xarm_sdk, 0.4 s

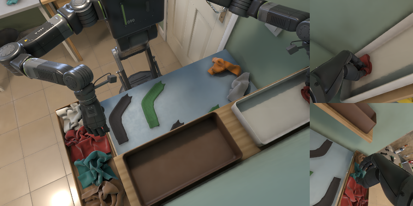R 469 -335 318, 0 0 -100, 98 -18 0, 30, tips 15 24 124, 21 70 125, 4 69 125, -12 70 122, -27 72 109. L 719 414 391, 27 1 -96, -96 -4 -27, 3, tips 14 -38 125, 24 -54 127, 4 -56 126, -13 -47 122, -28 -49 109. Base. Camera 767 -240 1043, -37 15 -92, 45 90 -3
right.set_servo_cartesian([469.3, -335.4, 318.2, 179.8, 0.0, 79.6])
right.set_gripper_position(265)
right.move_thumb(14.5, 24.5, 124.5)
right.move_index(21.2, 69.6, 125.1)
right.move_middle(3.9, 69.1, 125.1)
right.move_ring(-12.2, 69.6, 121.9)
right.move_little(-27.1, 71.7, 109.3)
left.set_servo_cartesian([719.2, 414.2, 390.9, -164.3, 0.2, -87.8])
left.set_gripper_position(24)
left.move_thumb(14.1, -37.6, 124.6)
left.move_index(23.6, -54.2, 126.8)
left.move_middle(4.2, -56.4, 125.5)
left.move_ring(-12.7, -47.1, 121.7)
left.move_little(-28.0, -49.4, 109.1)
base.move(0.0, 0.0, 0.0)

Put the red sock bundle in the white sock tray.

right.set_servo_cartesian([469.6, -335.5, 318.1, 179.9, 0.0, 79.6])
right.set_gripper_position(266)
right.move_thumb(14.6, 24.1, 124.5)
right.move_index(21.1, 69.7, 125.1)
right.move_middle(4.0, 69.2, 125.0)
right.move_ring(-12.2, 69.7, 121.9)
right.move_little(-27.1, 71.9, 109.3)
left.set_servo_cartesian([717.0, 414.7, 388.1, -165.0, 0.1, -87.9])
left.set_gripper_position(4)
left.move_thumb(16.0, -50.6, 118.6)
left.move_index(20.6, -48.2, 122.8)
left.move_middle(4.2, -56.4, 123.5)
left.move_ring(-12.7, -54.1, 121.7)
left.move_little(-29.0, -56.4, 110.1)
base.move(0.1, 0.0, 0.0)
